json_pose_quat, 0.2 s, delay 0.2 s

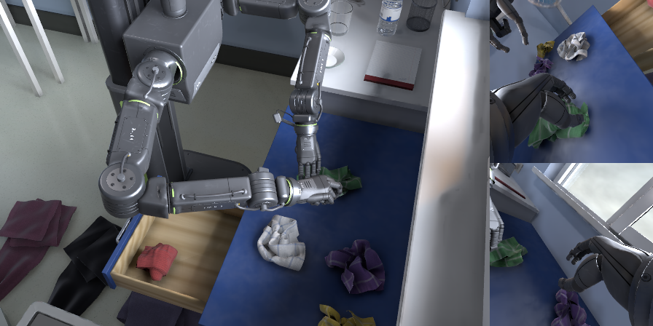R 545 -291 260, 39 27 -88, 73 50 47, 36, tips 13 15 104, 20 63 105, 5 64 105, -8 34 55, -18 33 50. L 453 -138 146, 1 0 -100, -37 93 0, 31, tips 13 -17 104, 18 -61 105, 3 -61 105, -10 -62 102, -23 -64 92. Base. Camera 606 -992 1217, -23 60 -77, 95 32 -3
{"right": {"position": [0.545, -0.291, 0.260], "rotation": [0.112, 0.450, 0.859, 0.214], "gripper": 0.036, "thumb": [0.013, 0.015, 0.104], "index": [0.020, 0.063, 0.105], "middle": [0.005, 0.064, 0.105], "ring": [-0.008, 0.034, 0.055], "little": [-0.018, 0.033, 0.050]}, "left": {"position": [0.453, -0.138, 0.146], "rotation": [0.003, -0.188, 0.982, 0.001], "gripper": 0.031, "thumb": [0.013, -0.017, 0.104], "index": [0.018, -0.061, 0.105], "middle": [0.003, -0.061, 0.105], "ring": [-0.010, -0.062, 0.102], "little": [-0.023, -0.064, 0.092]}, "base": [0.000, 0.000, 0.000]}

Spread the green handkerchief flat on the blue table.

{"right": {"position": [0.545, -0.291, 0.261], "index": [0.020, 0.064, 0.105], "ring": [-0.008, 0.034, 0.056]}, "left": {"position": [0.453, -0.138, 0.127], "rotation": [0.002, -0.175, 0.985, 0.002], "gripper": 0.032, "little": [-0.023, -0.065, 0.092]}}
